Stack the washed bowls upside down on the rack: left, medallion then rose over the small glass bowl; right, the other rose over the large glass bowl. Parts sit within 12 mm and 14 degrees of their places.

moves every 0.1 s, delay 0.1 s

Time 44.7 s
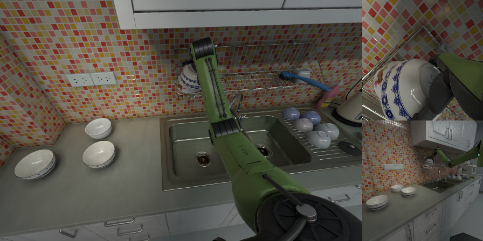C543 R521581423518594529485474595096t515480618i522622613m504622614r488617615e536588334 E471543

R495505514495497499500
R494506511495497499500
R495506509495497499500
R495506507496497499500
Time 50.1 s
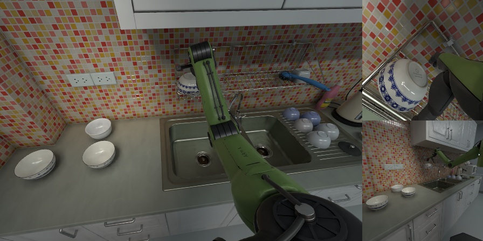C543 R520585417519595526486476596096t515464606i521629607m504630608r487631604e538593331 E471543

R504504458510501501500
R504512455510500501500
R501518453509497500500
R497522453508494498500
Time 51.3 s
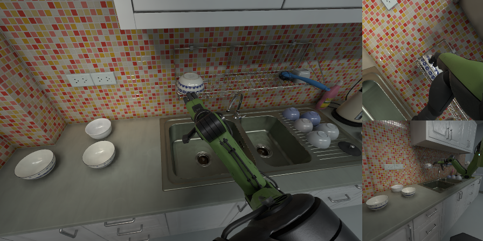C543 R516605372514583554462454580096t515464606i521629607m504630608r487631604e566623295 E471543

hold
hold
hold
hold
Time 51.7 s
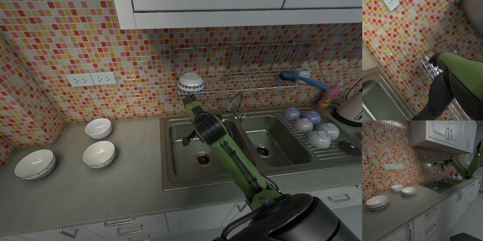C543 R516606372514583554461454580096t515464606i521629607m504630608r487631604e566624295 E471543

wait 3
B500500504
B500500517
B500500535
R498500501 B500500551
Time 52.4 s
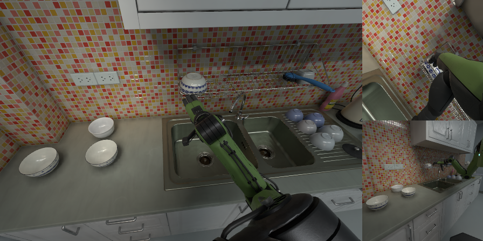C543 R516606372514583554461454580096t515464606i521629607m504630608r487631604e567624294 E471543

R497500501 B500500561
B500500566
B500500565
R500500499 B500500558
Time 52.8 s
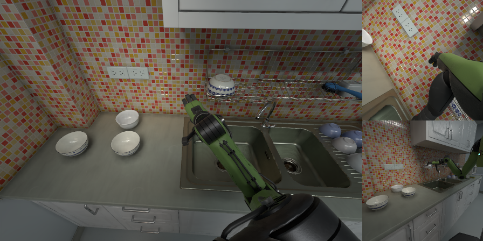C543 R516606372514583554461455580096t515464606i521629607m504630608r487631604e567624293 E471543

B500500546
B500500529
R501500500
R502500499
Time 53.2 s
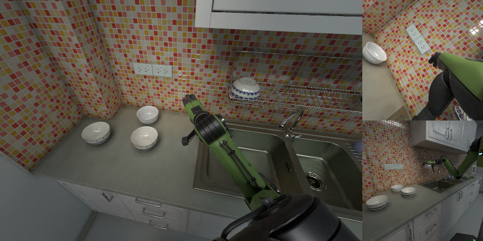C543 R516606372514583554461455580096t515464606i521629607m504630608r487631604e566624294 E471543

hold
R500500500
hold
hold
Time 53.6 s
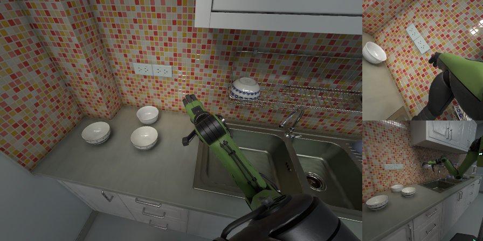C543 R516606372514583554461454580096t515464606i521629607m504630608r487631604e566624295 E471543

hold
R499501500t500500501i500500501m500500501r500499501
R494507503499499501500t500507507i500491508m500491508r500490508
R488515507497499503500t500512510i500488510m500488510r500488510
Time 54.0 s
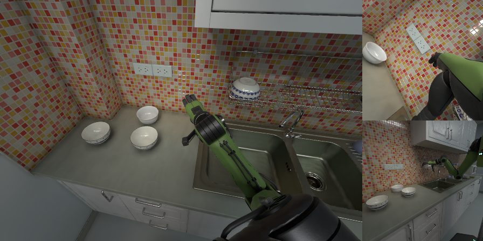C543 R515607372513583554461455580096t515464607i521629607m504630609r487630605e566624295 E471543

R479524511495498504500t500511509i500487510m500487510r500488509
R472530512493497505500t500509505i500487508m500488508r500488508
R467534510493497506500t500505503i500488508m500488508r500488508
R465535508493496507500t500504502i500488506m500488505r500488506
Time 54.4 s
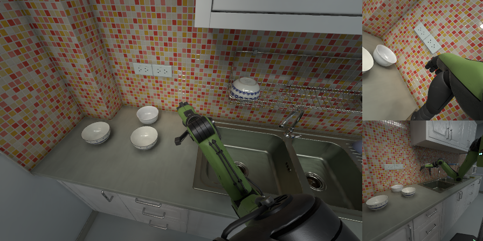C543 R506618376506588547461459583096t515477617i521613620m504614621r488614617e555629292 E471543

R463534505493496506500t500504502i500489504m500487503r500488503
R461532502493495506500t500505503i500489502m500487501r500487501
R458531499494495506500t500508504i500491501m500487500r500488500
R457529496494495506500t500510505i500486501m500488500r500488500
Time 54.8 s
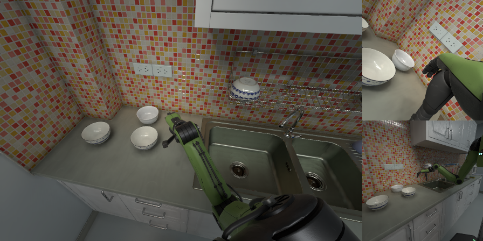C543 R489633378496593537460464584096t515483620i521598625m504598625r488598622e540633288 E471543

R457527493494495506500t500512503i500487500m500488500r500488500
R458524492495495505500t500511502i500489500m500488500r500488500
R461520491496495505500t500512501i500491500m500495500r500495500
R466516491497496504500t500511500i500495500m500495500r500495500
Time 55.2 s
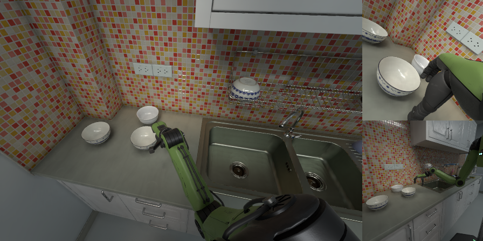C543 R471644375486595529456468584071t515497625i521584625m504583625r488583622e526634284 E471543

R474512492497497503500t500510500
R480508493498498502500t500509500
R489504496t500505500
Rt501507499i500494499m500497499
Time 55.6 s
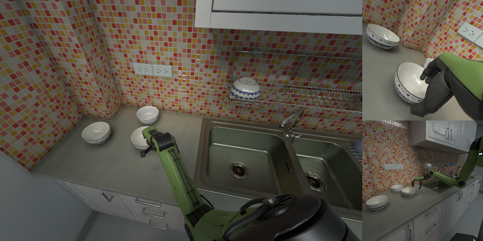C543 R460649372481595525454469583055t515509625i521580625m505579625r488580622e518633281 E471543

R499500499500500500500t500500499i501500500m499500500
Rt500500499i501500500
Rt500501500i500503500
hold
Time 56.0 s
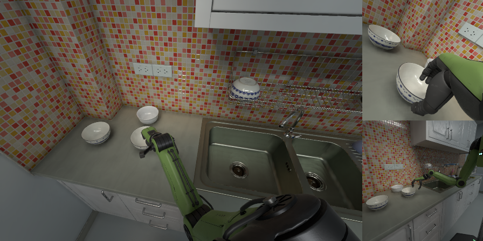C543 R460649372481595525453469583052t515512624i521579625m504579625r488580622e517633281 E471543

hold
R499504501t500505500i500495500m500495500r500495500
R499509502t500505500i500495500
R498515504t500505500m500495500r500495500
R498519504t500504500i500496500m500495500r500495500
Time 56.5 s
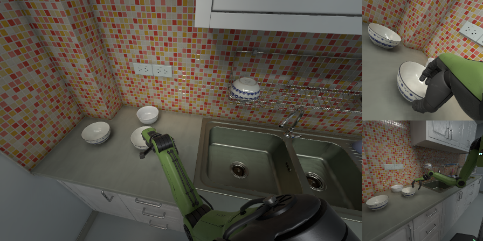C543 R460651373481595525454469583043t515517624i521575625m504575625r488576622e517633281 E471543

R498519503t500504500i500496500m500495500r500495500
R499518502t500504500i500496500m500495500r500495500
R499514502t500504500i500496500m500495500r500495500
R500509501t499504500i500496500m500495500r500495500
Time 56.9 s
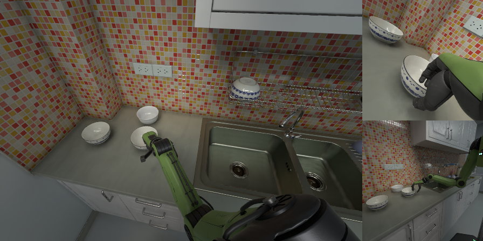C543 R459659374481595525454469583033t516522624i521571625m504569625r488570622e517633280 E471543

R500504501t499504500i500496500m500495500r500495500
Rt500504500i500496500m500495500r500495500
R500500500t500504500i500496500m500495500r500495500
Rt500504500i500496500m500495500r500495500
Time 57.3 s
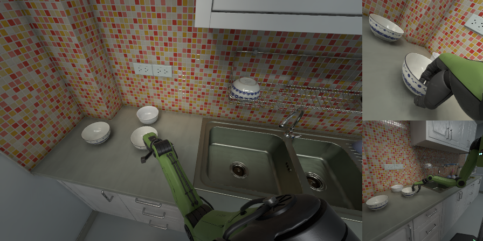C543 R459661374481595525454469583023t515526624i521566625m504563625r488564622e517633281 E471543

Rt500504500i500496500m500495500r500495500
Rt500505500i500496500m500494500r500499500
Rt500505500i500496500m500494500
Rt500505500i500496500m500494500
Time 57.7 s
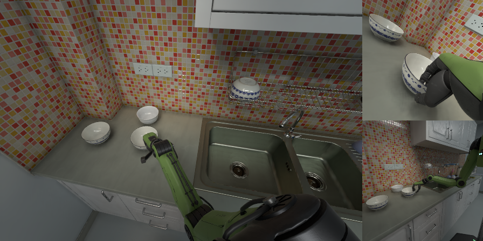C543 R459661374481595525454469583012t515531624i521561625m504557626r488561622e518633280 E471543

Rt500505500i500496500m500500499
Rt500505500i500496500
Rt500505500i500496500
Rt500505500
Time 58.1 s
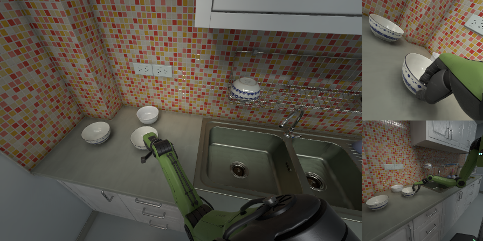C543 R459661374481595525454469583004t515537624i521556625m503557625r488561622e517633280 E471543

Rt500505500i500501500
Rt500506497i500496498m501498499r500498499
Rt502519491i499487495m501494497r500496499
Rt504531483i499479491m501490495r500495498
Rt504529486i499481492
Rt504530484i500482491r501495498
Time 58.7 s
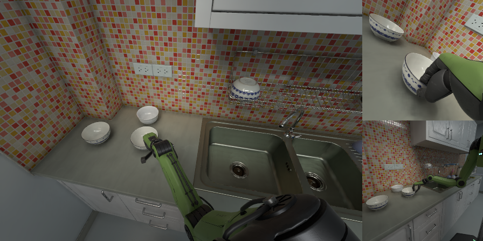C543 R459661374481595525454469583000t515542623i520554625m504555624r487560622e518633280 E471543

R500499500500501501500t506533482i502480490m500491496
hold
R501499500500500500500t504526487i500483492m500493497r500498500
Rt502523489i498486494m501495498r500499500
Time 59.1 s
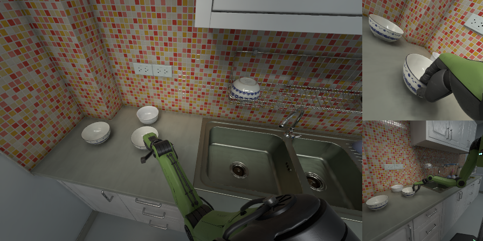C543 R459661374480595525454469583000t516542624i521554625m504554624r488558621e518633280 E471543

R500498500
R501490499t502525488i499485493m501494497r500497499
R502481497t503528486i500482492m500492496
R504473495t503526487i501483492m500493496
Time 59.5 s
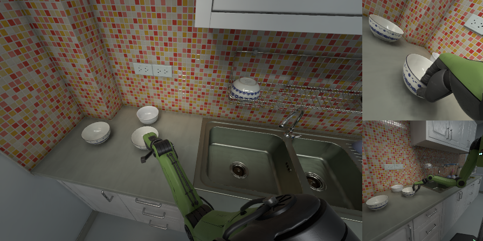C543 R459660374481595525454469583000t516542623i519554625m504555625r488558621e518633280 E471543

R505469494501499499500t501524488i499483492
R508474496506497496500t498528486i493483492r500495498
R510485499510495494500t499530483i494479490m501492496
R512496501511494492500t499531482i496478489m501491495r500494498
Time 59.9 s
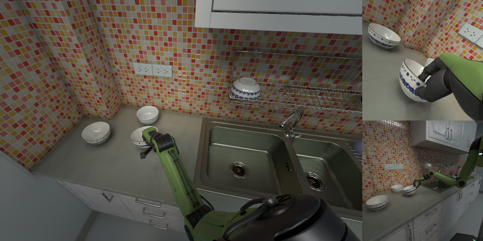C543 R461648372482595527451468581000t519542623i524555626m504554625r488559622e518633280 E471543

R512500503513493491500i501476488r500497499
R512503503513493490500t501530483
R512502503514493490500
R513502502514493489500
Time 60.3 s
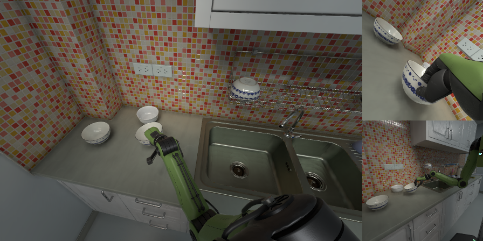C543 R467648373492590542439462570000t517543623i520556625m504554624r487557621e522635277 E471543

R514502502514493489500
R514501502515494489500
R513500502515494489500t500530484r501496499
R512500501514494488500
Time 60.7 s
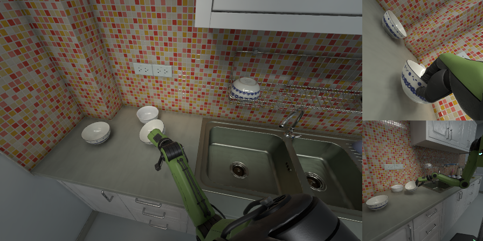C543 R473649375501581559426461555000t517543623i521555625m504554624r487557621e527637274 E471543

R512500501514495488500
R513499501514495488500t499530484r500494498
R513498500515495488500
R512497499515495488500
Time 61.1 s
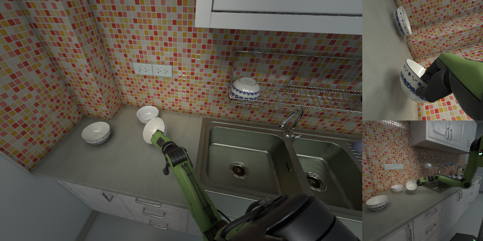C543 R478649377509566574416465541000t517543623i521555625m504554625r488558622e532638270 E471543

R512496499514496488500i499478489r501493497
R512496499514496488500
R512496498514496488500
R511496497514496488500
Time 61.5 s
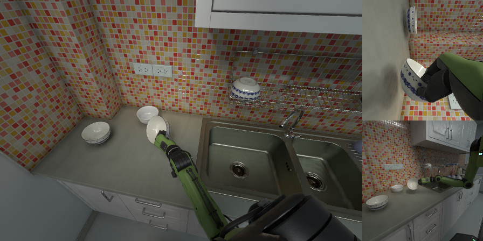C543 R484647377513548587407475528000t517543623i520555625m504555625r487558622e536638267 E471543

R511494497515497488500
R511494497515497488500
R510493496514497488500
R510494495514497488500t499529484
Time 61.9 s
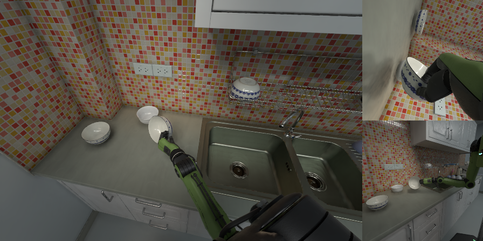C543 R488644376515526595403488519000t516543623i520555625m504555625r487558622e542639263 E471543

R510493495515498488500
R509492494515498488500
R508491493515498488500
R508492492514498488500
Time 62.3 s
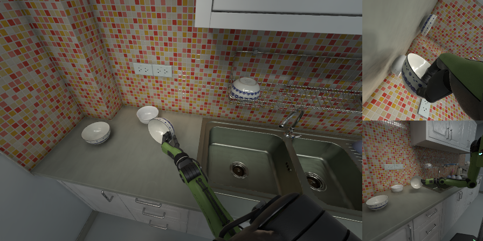C543 R493640374514503599401503514000t516542623i520554625m504555625r487559622e547638260 E471543

R508491492515499488500
R507491492515499488500
R507491491515499488500t499531483i500481491r501492496
R506491489515499489500
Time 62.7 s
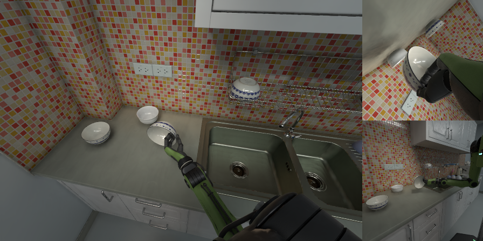C543 R496636370510480597403518514000t515541624i520552624m504554624r487559622e552638257 E471543

R506490488515500489500
R506490488515500489500t500533483i500483492m500492496r501493497
R506490488515500489500
R506490487515501489500
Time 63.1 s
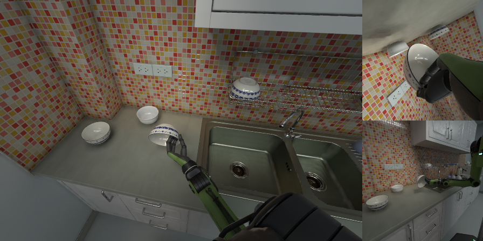C543 R499631365503458591407532518000t515540624i520552624m504554624r488558621e556637253 E471543

R506490486516501489500
R506490485516501489500t501534482r500495498
R505490484515501490500
R505489483515501490500
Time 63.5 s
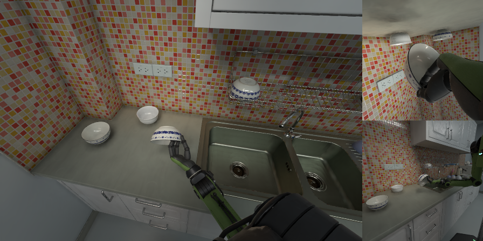C543 R502626359495439579414543527000t514540624i519552624m503554624r488557621e561635250 E471543

R505489483516502490500
R505490482516502490500
R506490481516502491500
R506489481517502491500
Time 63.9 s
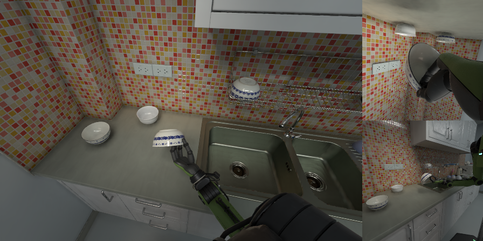C543 R504622351485424564422549539000t514540624i519552624m503554624r488557621e566633247 E471543

R506490481516502491500
R505491482514502493500
R504492484513502494500
R503494488510502496500
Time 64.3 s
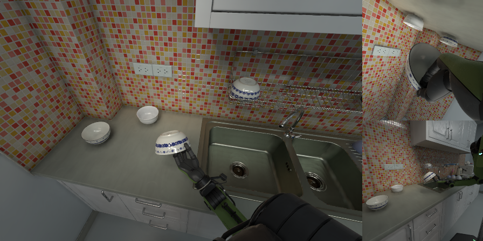C543 R506617342476415546430549552000t514540624i519552624m503554624r488556621e571631244 E471543

R502496492507502497500
R501498496504501499500
R500498498
hold
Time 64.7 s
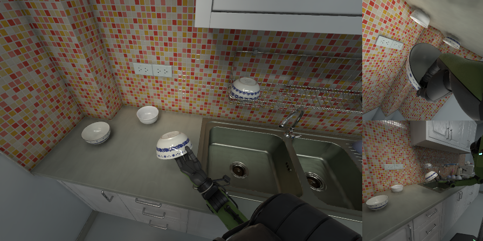C543 R507616338472412538434546559000t515540624i519552624m503554624r488556620e572630243 E471543

hold
hold
B500500494
Ri501482491m501493497r500498499 B500500482
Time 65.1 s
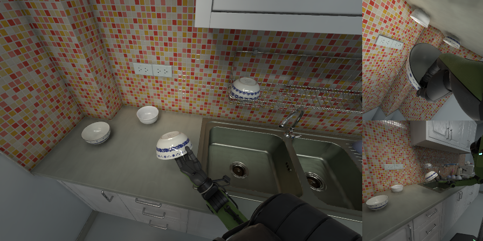C543 R507616338472412537434546559000t515540624i519552624m503554624r488556620e572630243 E471543

R500499500 B500500469
B500500457
B500500447
B500500438
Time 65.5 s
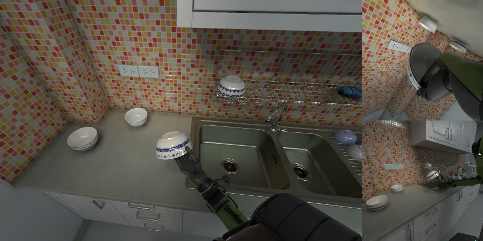C543 R507616338472412537434546559000t515540624i519553624m503554624r488556620e572630244 E471543

B500500431
B500500425
B500500423
B500500423
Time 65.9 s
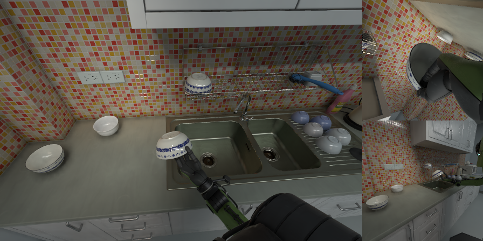C543 R507616338472412537434546559000t515540624i519553624m503554624r488556620e572630245 E471543

B500500424
B500500426
B500500433
B500500440
